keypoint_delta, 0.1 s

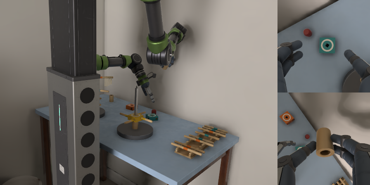R 176 243 1581, 8 85 53, 93 -26 27, 24, tips 0 -21 145, 12 21 146, -12 20 146. L 86 430 1516, 38 88 28, 30 17 -94, 81, tips 0 50 146, 12 -49 147, -12 -49 146. Base. Camera 582, 1 26 97, 100 -4 0

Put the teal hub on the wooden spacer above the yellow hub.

R498487503511509477486524459t500506498i500492498m500497499 L516509523500501491444526478t500500500i500500500m500500501 B500500500
